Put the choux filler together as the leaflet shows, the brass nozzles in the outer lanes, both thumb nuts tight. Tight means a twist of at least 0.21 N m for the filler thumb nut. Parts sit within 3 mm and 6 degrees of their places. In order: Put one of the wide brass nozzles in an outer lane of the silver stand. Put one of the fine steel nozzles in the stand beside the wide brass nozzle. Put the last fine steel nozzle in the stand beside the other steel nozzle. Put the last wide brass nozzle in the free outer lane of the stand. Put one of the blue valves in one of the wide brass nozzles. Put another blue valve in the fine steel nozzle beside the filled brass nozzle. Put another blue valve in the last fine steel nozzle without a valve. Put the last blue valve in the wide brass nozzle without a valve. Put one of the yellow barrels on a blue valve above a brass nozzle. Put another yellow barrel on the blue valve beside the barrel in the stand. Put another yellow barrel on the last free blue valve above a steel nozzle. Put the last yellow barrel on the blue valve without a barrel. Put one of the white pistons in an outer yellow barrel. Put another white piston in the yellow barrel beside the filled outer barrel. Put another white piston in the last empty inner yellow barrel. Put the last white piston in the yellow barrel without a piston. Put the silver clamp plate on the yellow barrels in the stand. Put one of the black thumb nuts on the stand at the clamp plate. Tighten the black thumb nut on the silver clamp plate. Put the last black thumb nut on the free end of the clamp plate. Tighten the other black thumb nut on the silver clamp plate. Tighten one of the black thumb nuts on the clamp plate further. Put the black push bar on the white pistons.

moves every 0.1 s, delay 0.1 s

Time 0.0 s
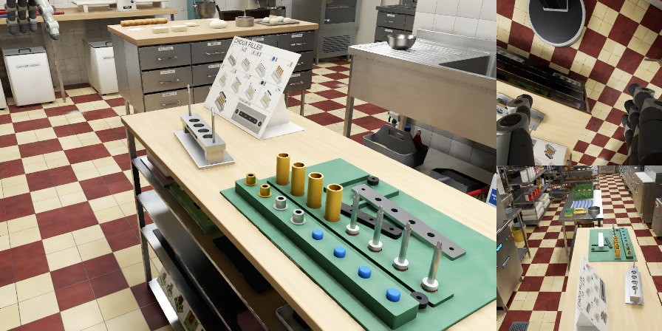C526 R351543560500600500422500563152t500408676i530590678m500590678r470590678e355437469

hold
Ri500503499r500503499
Ri500513494r500513494
Ri500520490r500520490
Ri500528483r500528483
Ri500522485r500522485
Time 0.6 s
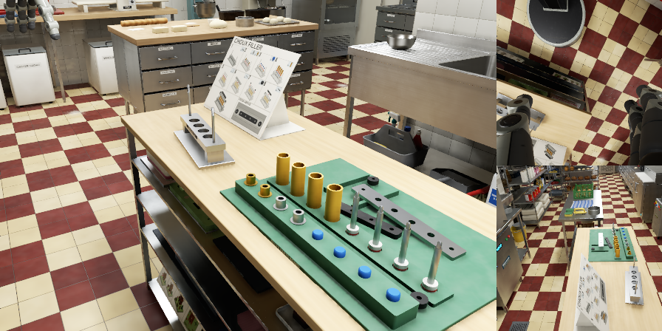C526 R351543560500600500422500563152t500408676i530605671m500590678r470605671e355437469

Ri500512490r500512490
Ri500506494r500506494
Ri500504496r500504496
Ri500503497r500503497
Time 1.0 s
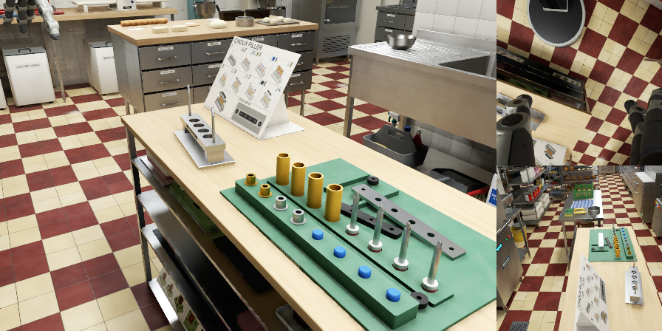C526 R351543560500600500422500563152t500407676i530619662m500590678r470619662e355437469

Ri500503497r500503497 B500500498
B500500492
Ri500503497r500503497 B500500484
Ri500503497r500503497 B500500476
R501500500 B500500469
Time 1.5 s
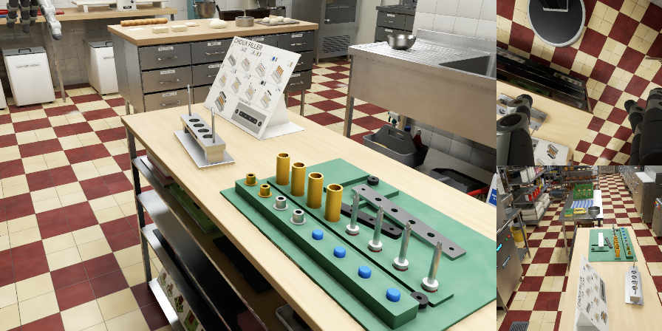C526 R354543560500600500424500565152t500407676i530617663m500590678r470617663e356437468

B500500461
R501500499i500506495r500506495 B500500454
Ri500506495r500506495 B500500449
B500500443
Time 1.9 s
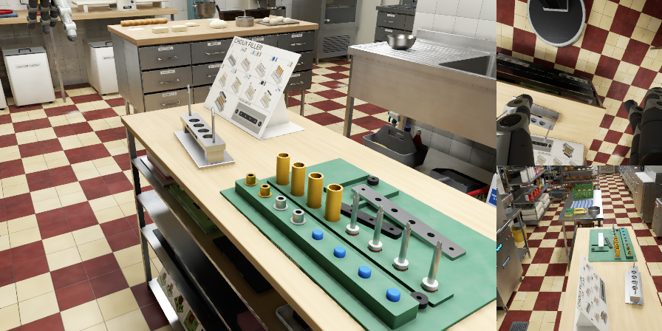C526 R369543556500600500432500573152t500407676i530616665m500590678r470616665e360437465

Ri500505496r500505496 B500500437
R501500500i500505496r500505496 B500500433
Ri500505496r500505496 B500500429
Ri500504496r500504496 B500500425
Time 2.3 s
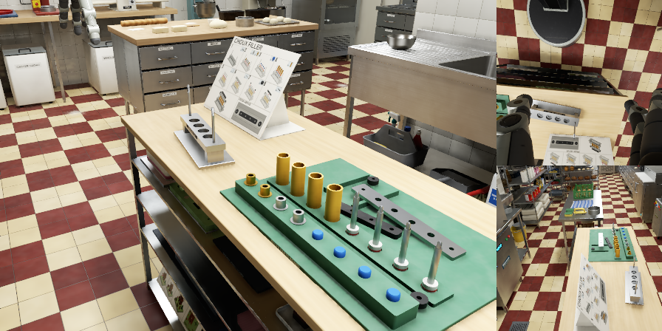C526 R392543546500600500447500585152t500407676i530621661m500590678r470621661e366437458

B500500422
Ri500503497r500503497 B500500421
Ri500505496r500505496 B500500420
B500500419
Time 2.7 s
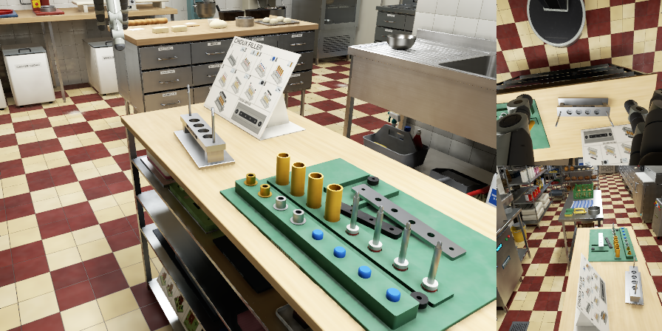C526 R418543528500600500469500595152t500407676i530621660m500590678r470621660e371437449

Ri500503497r500503497 B500500419
B500500420
B500500423
B500500426
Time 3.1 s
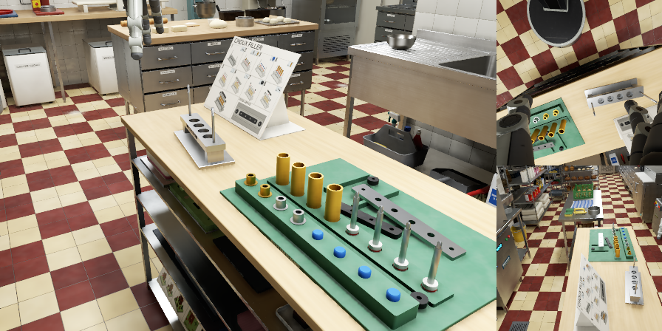C526 R439543503500600500494500600152t500407676i530625657m500590678r470625657e375437438

B500500429
B500500433
B500500437
B500500443
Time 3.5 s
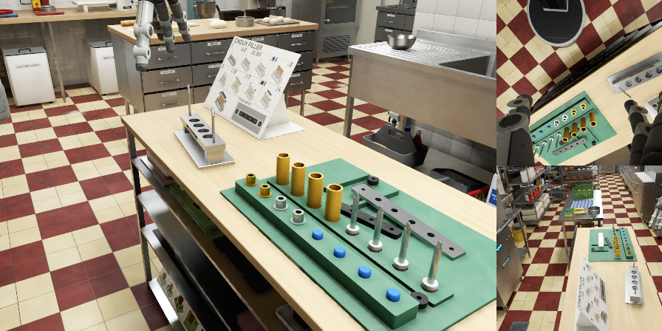C526 R453543477500600500516500599152t500407676i530625657m500590678r470625657e375437428

B500500449
B500500455
B500500462
B500500469
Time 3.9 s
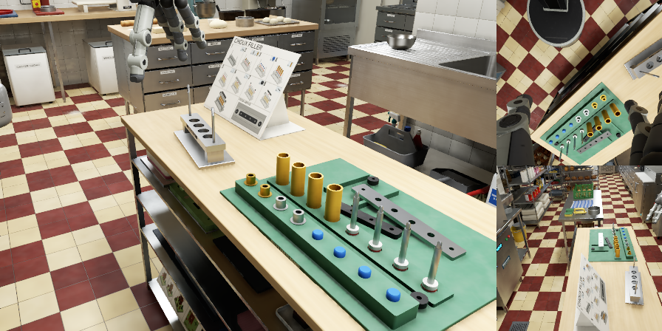C526 R458543456500600500532500595152t500407676i530625657m500590678r470625657e374437421

R500500501 B500500477
B500500485
R499500501 B500500493
R499499501 B503500498
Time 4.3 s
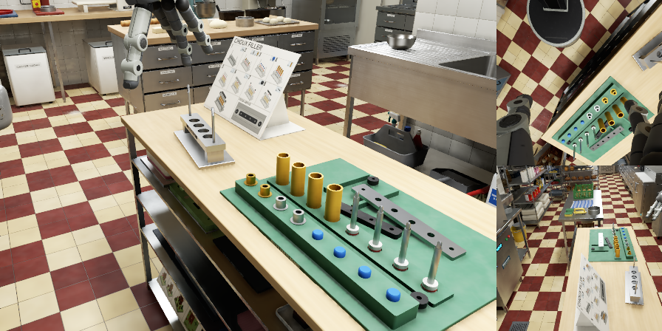C526 R460543447500600500539500592152t500407676i530625657m500590678r470625657e373437418

B510500500
B519500501
B529500501
R502501499 B538500500
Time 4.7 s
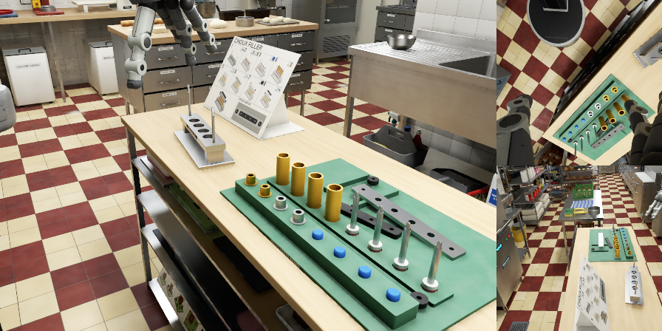C526 R463543445500600500539500592152t500407676i530625657m500590678r470625657e377437416

B546500500
B552500500
B558500500
B562500500
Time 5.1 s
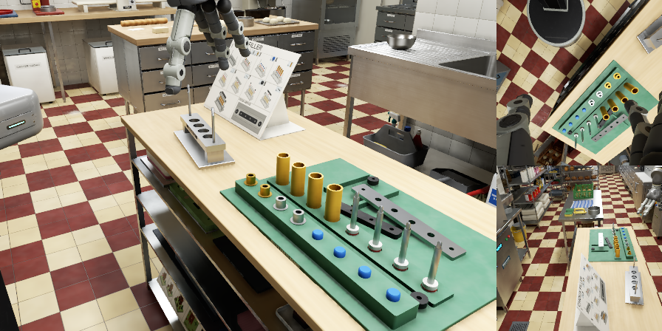C526 R482543437500600500539500592152t500407676i530625657m500590678r470625657e395437408

B565500500
B567500500
B567500500
B565500500
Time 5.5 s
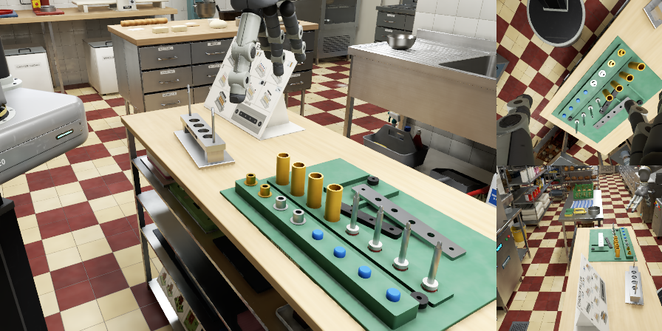C526 R509543426500600500539500592152t500407676i530625657m500590678r470625657e422437397

B562500500
B557500500
B551500499
B544500499
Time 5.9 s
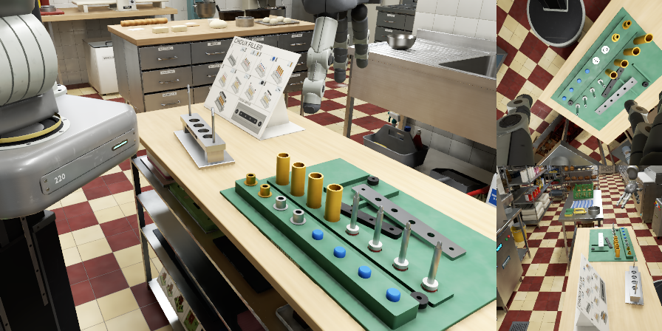C526 R535543415500600500539500592152t500407676i530625657m500590678r470625657e447437386

B536500500
B528500500
B519500500
B509500500
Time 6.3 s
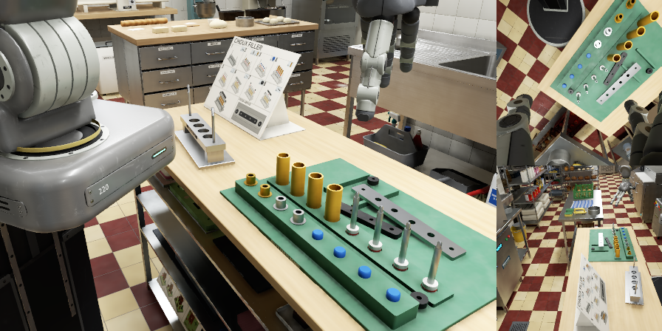C526 R550543408500600500539500592152t500407676i530625657m500590678r470625657e463437379

B502500503
B499500511
B499500522
B500500532
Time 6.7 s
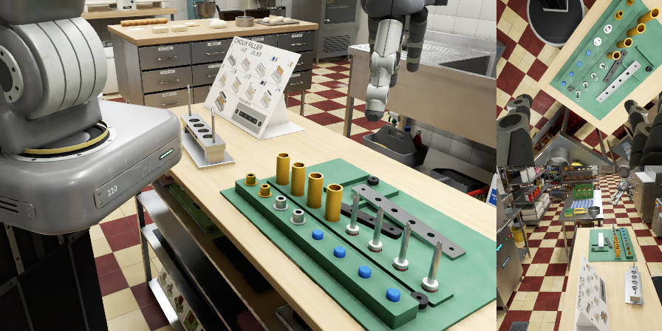C526 R551543409500600500538500592152t500407676i530625657m500590678r470625657e465437379

R500500501 B500500540
B500500548
R499500501 B500500556
B500500564
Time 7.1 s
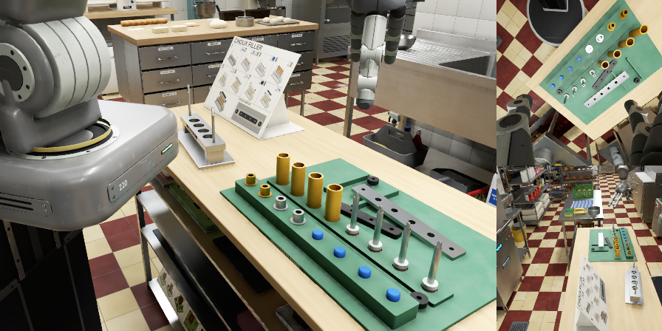C526 R548543424500600500527500596152t500407676i530625657m500590678r470625657e466437384

B500500568
B500500573
B500500576
R499500501 B500500578
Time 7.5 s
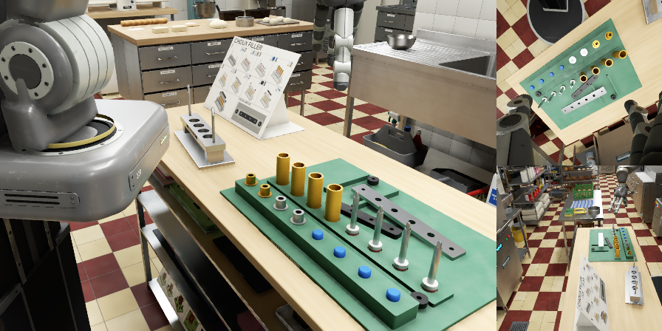C526 R539543450500600500506500600152t500407676i530625657m500590678r470625657e467437393

B500500578
B500500578
B500500575
B500500572
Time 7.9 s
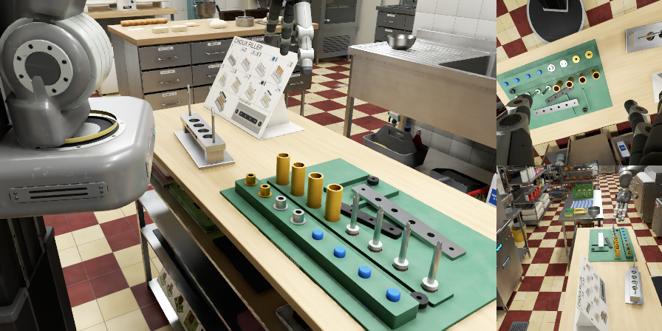C526 R521543477500600500482500598152t500407676i530625657m500590678r470625657e465437404

B500500567
R501499499 B500500562
B500500555
B500500547
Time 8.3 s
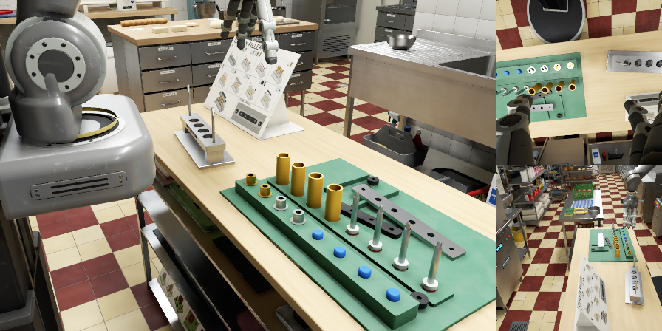C526 R501543496500600500461500592152t500407676i530625657m500590678r470625656e462437413

B500500538
B500500530
R501500499 B500500520
B500500510
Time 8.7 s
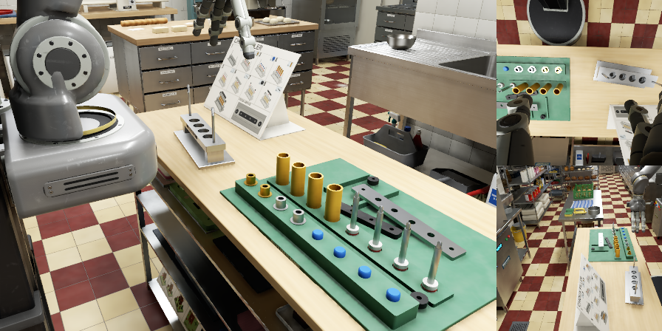C526 R487543505500600500450500587152t500407676i530625657m500590678r470625656e459437418

hold
hold
hold
R500499499t500501500m500499500
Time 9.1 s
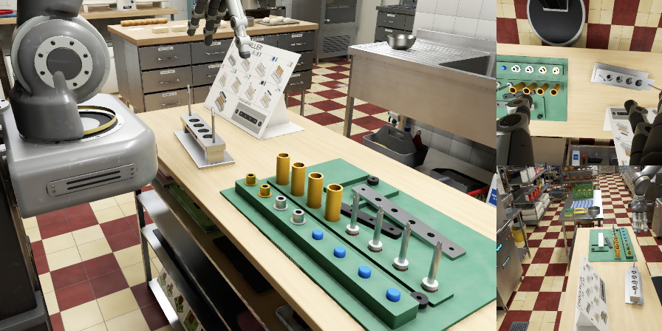C526 R486543506500600500449500586152t500407676i530625657m500590678r470625656e458437419

R502496496500499500500t500509500m500491500
R504493491500497500500t500512500m500488500
R509497483500495500500t500511499m500489499
R514505475500492500500t500509499m500490499
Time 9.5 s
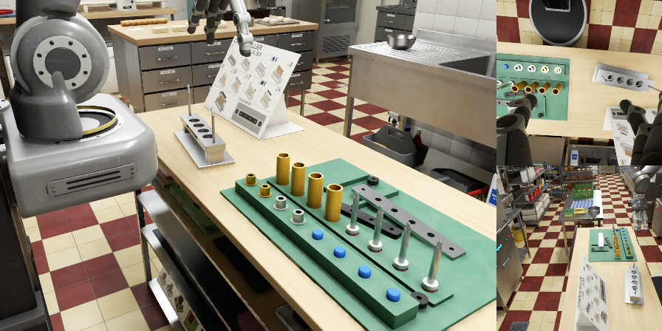C526 R487541503500600500446500584140t500417677i530625656m500580679r470625656e456436417

R517520471500488500500t500507500m500489500
R518535471500486500500t500507500m500488500
R517547475500486500500t500507500m500488500
R515553479500486500500t500507500m500488500
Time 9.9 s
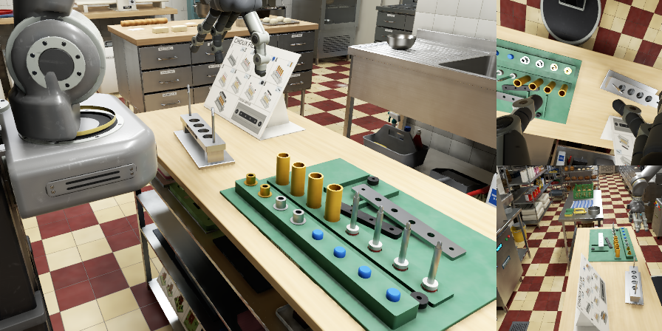C526 R495553490500600500431500572118t500426676i530625656m500566678r470625656e455435413

R512556483500486499500t500507500m500488500
R509558486500486499500t500508499m500488500
R507559490500487499500t500509500m500488499
R506559493500489499500t500509500m500488493
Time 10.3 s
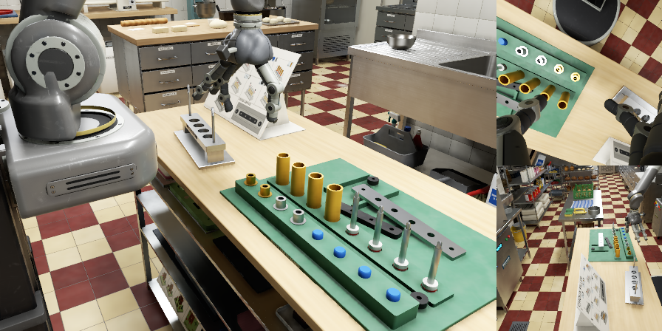C526 R500579483500600500417500556095t500434676i530625656m500552678r470625656e469440417

R503558495501490500500t500510500m500488488
R502555497501491499500t500510500m500487484
R501546498501494499500t500510500m500489489
R500536500500496499500t500509499m500496494
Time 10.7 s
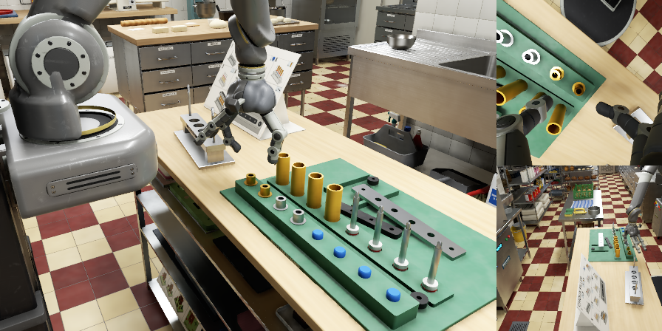C526 R501604481499600500410500543068t500444676i530625656m500535664r470625656e486451427

R500525500t500511492m500498498
R500516500501499499500t500512487m500497499
R501508500t500512484
Rt500512488
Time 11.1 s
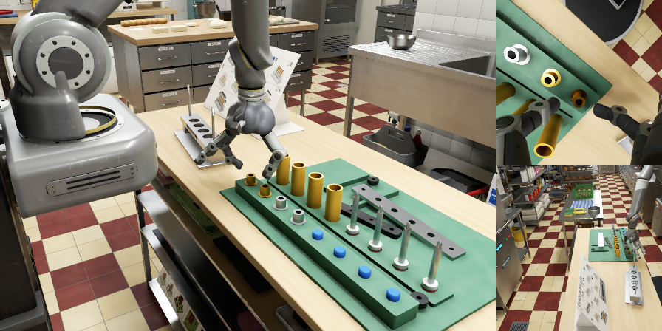C526 R501614481500600500408500540049t500458668i530625656m500531660r470625656e491458434

Rt500508495i500499501m500498499r500499501
Rt500502503i500495504m500489496r500495504
Rt500496502i500500501m500500501r500500501
Rt500499499m500502501
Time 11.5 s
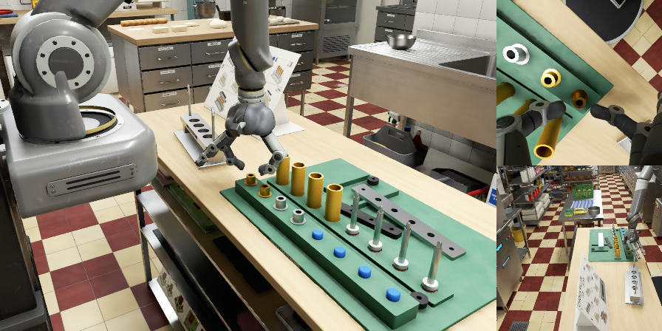C526 R501614481500600500408500540035t500467660i530623659m500524658r470623659e491458435

Rt500501497
R499503500
R498506501t500503499
R499510501
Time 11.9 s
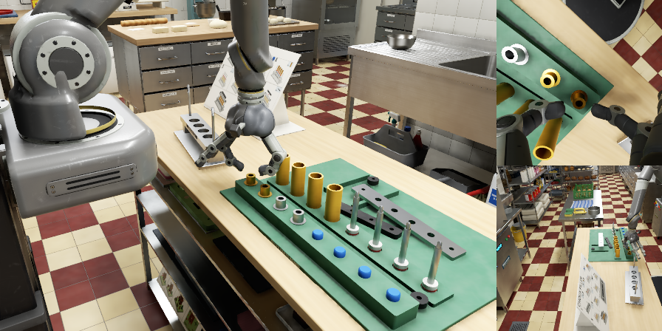C526 R501615481500600500408500540039t500467658i530624657m500529660r470624657e491459435

R500513500
R500512500
R500509500
hold
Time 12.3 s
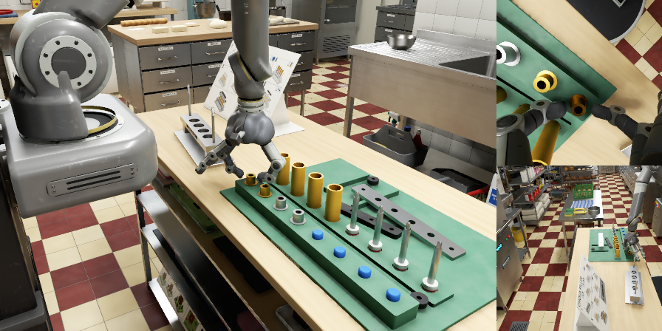C526 R501620481500600500408500540037t500469658i530624657m500529660r470624657e493462438

R500501500
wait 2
Rt500505500m500495500
hold
Rm500495500
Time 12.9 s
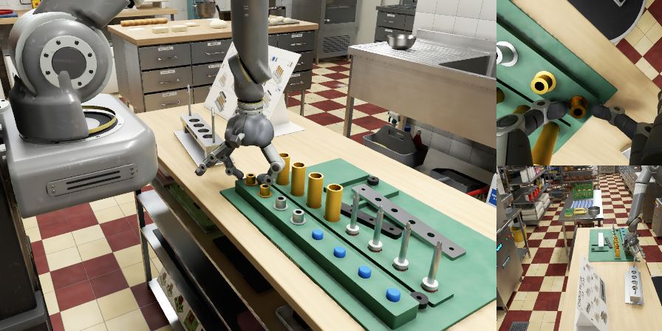C526 R501621481500600500408500540033t500470658i530624657m500527660r470624657e493463440

Rt500503500m500495500
Rt500503500m500495500
Rm500495500
Rt500504499m500495500
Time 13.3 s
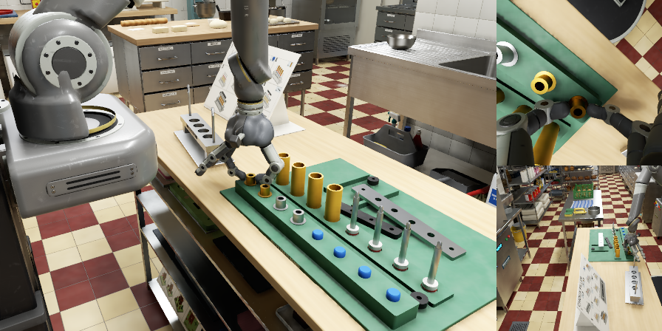C526 R501621481500600500408500540023t500474658i530624657m500521660r470624657e493463440

Rt500504499m500495500
Rt500500499m500498499
Rt500502498i500496504m500494497r500496504
Rt500505497i500493506m500490495r500493506
Rt500507496m500490494
R500497500t500508497i500492506m500489495r500492506
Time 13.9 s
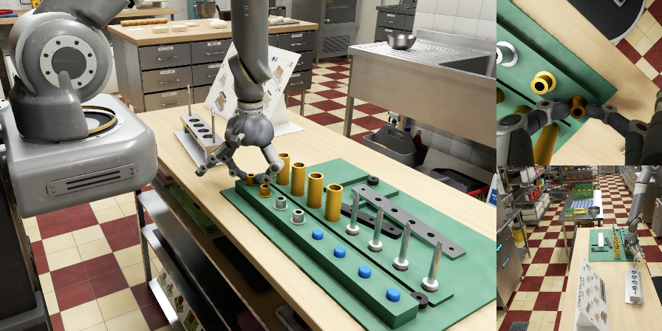C526 R501621481500600500408500540019t500475658i530622660m500517660r470622660e493463440

R500493500i500492506r500492506
R500487500i500492506r500492506
R500482500i500492505r500492505
R500480500i500492505m500488494r500492505
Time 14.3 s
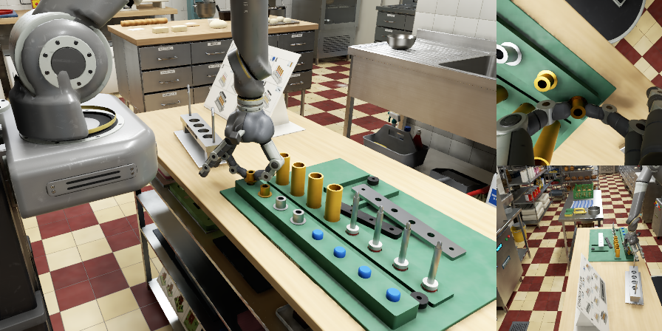C526 R501618481500600500408500540018t500477657i530612667m500517660r470612667e492461437

R500484499i500492505r500492505
R500490500i500492504r500492504
hold
R500499500
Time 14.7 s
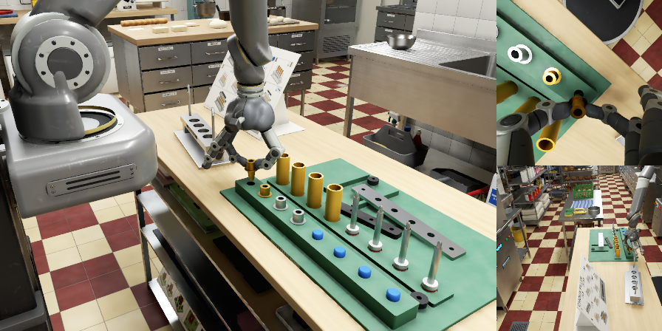C526 R501611481500600500408500540018t500477657i530602673m500517660r470602673e490456433

Ri500495502r500495502
hold
R500497500
R499492501
R498484504500499500500
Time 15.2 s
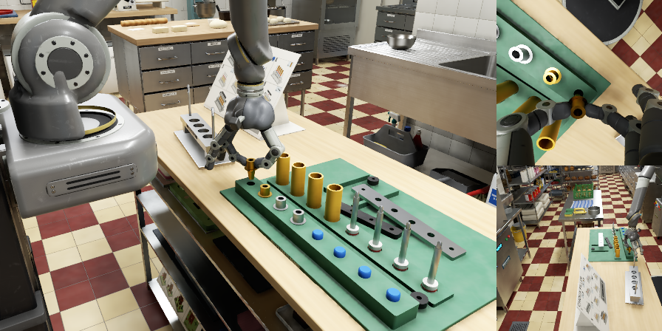C526 R501611481500600500408500540018t500477657i530595676m500517660r470595676e490456432

R495476510499498501500
R491470518499498501500
R486466529500497500500
R482465538500495500500
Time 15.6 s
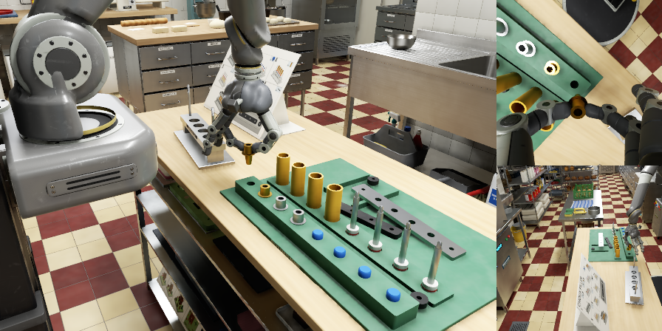C526 R499601486500600500408500538018t500477657i530595676m500517660r470595676e486452429

R479468544500493500500
R480472549500493500500
R480475551500493501500
R480478552500492501500
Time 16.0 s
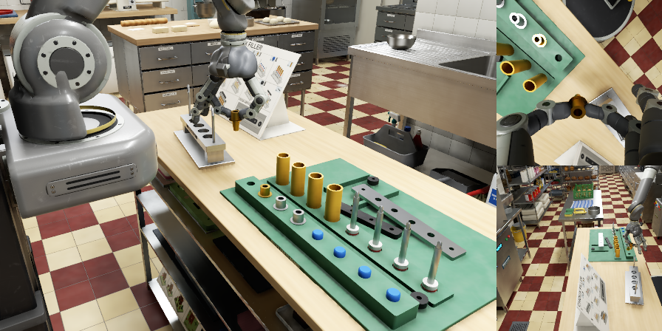C526 R490586505500600500404500529018t500477657i530595676m500517660r470595676e480450433

R481483554500491500500
R481489556500491500500
R480496557501491500500
R479504556501491500500
